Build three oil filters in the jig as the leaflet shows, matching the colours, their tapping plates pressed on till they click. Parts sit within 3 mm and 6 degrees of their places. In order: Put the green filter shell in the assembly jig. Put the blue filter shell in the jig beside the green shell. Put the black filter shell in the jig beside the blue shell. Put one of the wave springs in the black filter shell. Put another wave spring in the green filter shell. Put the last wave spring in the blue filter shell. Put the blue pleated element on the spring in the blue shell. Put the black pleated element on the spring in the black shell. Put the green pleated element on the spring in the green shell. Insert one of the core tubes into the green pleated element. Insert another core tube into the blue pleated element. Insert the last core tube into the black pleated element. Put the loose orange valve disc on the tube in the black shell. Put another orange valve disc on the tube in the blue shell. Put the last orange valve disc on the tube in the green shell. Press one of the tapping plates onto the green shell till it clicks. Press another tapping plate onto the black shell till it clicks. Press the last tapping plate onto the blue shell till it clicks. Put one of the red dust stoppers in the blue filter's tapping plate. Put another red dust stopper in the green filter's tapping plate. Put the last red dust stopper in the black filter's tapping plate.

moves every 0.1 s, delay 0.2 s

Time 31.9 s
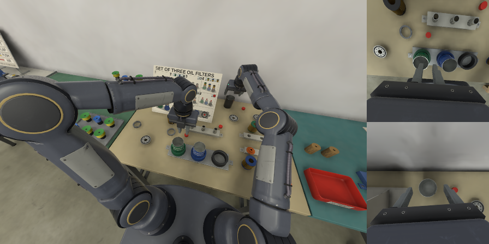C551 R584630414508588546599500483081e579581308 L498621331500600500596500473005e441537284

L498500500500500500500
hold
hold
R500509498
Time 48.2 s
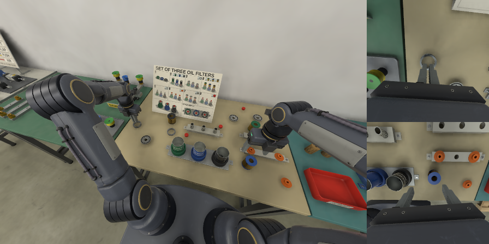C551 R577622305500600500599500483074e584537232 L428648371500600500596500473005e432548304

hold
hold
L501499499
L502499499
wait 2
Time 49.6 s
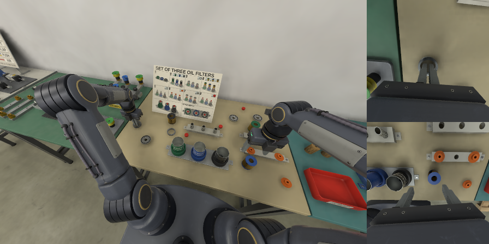C551 R577622305500600500599500483074e584537232 L428656371500600500596500473005e432550308

hold
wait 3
L501498499
L504490496
L510480492
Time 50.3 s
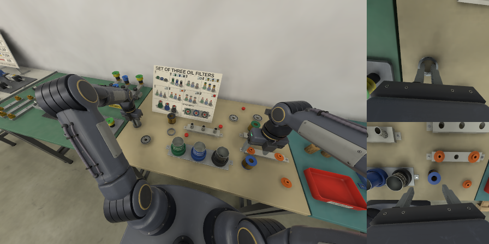C551 R577622305500600500599500483074e584537232 L428656371500600500596500473015e432550308

L522474485
L534474478
L539478473
L541481472
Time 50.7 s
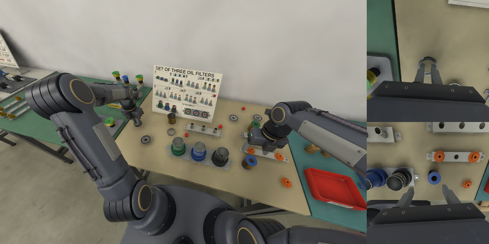C551 R577622305500600500599500483074e584537232 L437647365500600500596500473015e434545299

L541483472
L542484472
L543484471
L543483470
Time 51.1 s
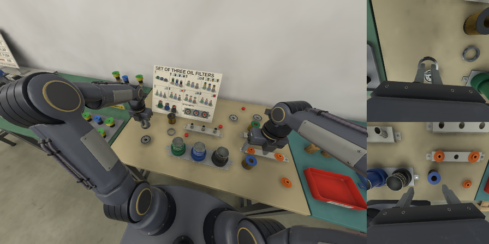C551 R577622306500600500599500483074e584537232 L454640353500600500596500473015e436539289

L542483471
L541484472
L542485472
L542485471
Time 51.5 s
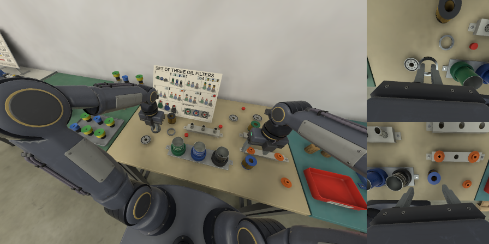C551 R577622306500600500599500483074e584537232 L472633341500600500596500473015e436537282

L543487471
L541492472
L532501478
L522508484
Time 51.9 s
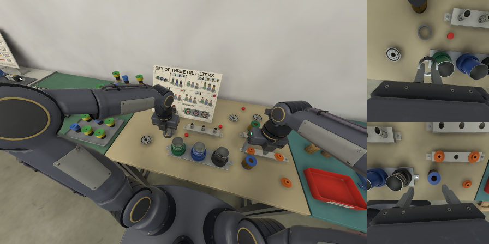C551 R577622306500600500599500483074e584537232 L489628329500600501596500473015e437537281

L510507492
L503503497
hold
hold
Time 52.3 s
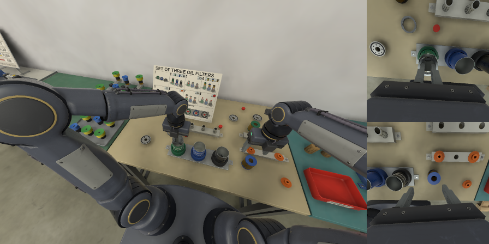C551 R577622306500600500599500483074e583537232 L495630325500600500596500473015e440536283

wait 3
L498500499
hold
hold
L500499499
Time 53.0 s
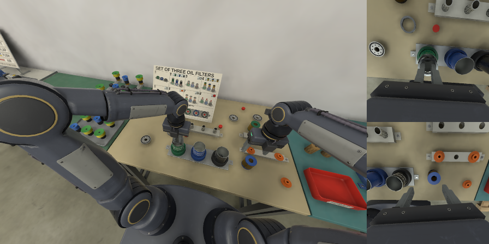C551 R577622306500600500599500483074e583537232 L495630325500600500596500473015e439536283

hold
L500502499
L500506499
L500512499
L500518500
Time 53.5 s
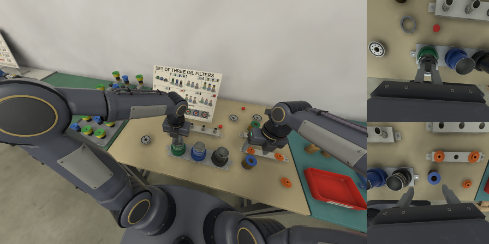C551 R577622306500600500599500483074e583537232 L495632325500600500596500473015e440537283

L500523499
L500526499
L499529499
L499528499
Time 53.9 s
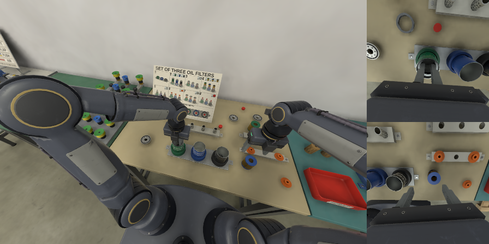C551 R577622306500600500599500483074e583537232 L495643326500600500596500473015e443537288

L500524499
L500518499
L499512499
L499505499
